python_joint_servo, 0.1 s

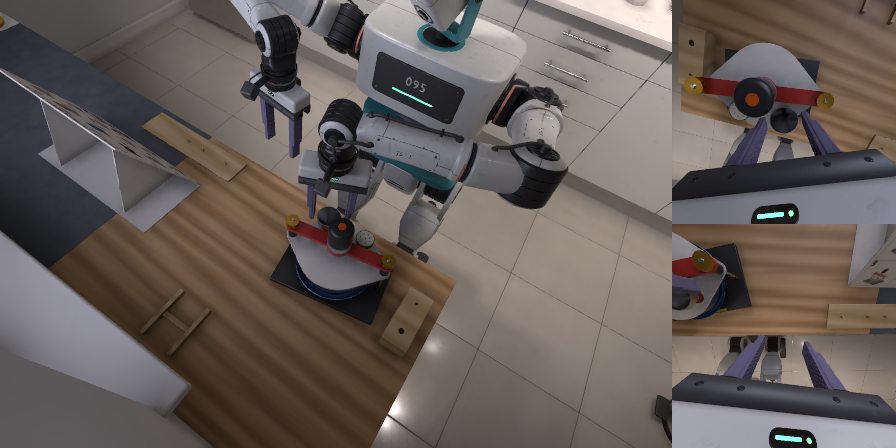R joints 134 52 -113 123 -62 87 74, 350 -210 997, 0 0 -100, -16 -99 0, 70. L joints 109 9 -94 85 109 -90 -80, 437 -17 970, 0 0 -100, 42 -91 0, 64. Torso joints 299. Base. Camera 841 196 1647, -49 -23 -84, -54 83 8
right.servo_j([2.337, 0.901, -1.976, 2.139, -1.075, 1.522, 1.289])
right.gripper.move(0.070)
left.servo_j([1.898, 0.157, -1.647, 1.487, 1.896, -1.572, -1.395])
left.gripper.move(0.064)
torso.move(0.299)
base.move(0.000, 0.000, 0.000)

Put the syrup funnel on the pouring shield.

left.servo_j([1.951, 0.155, -1.591, 1.467, 1.942, -1.643, -1.391])
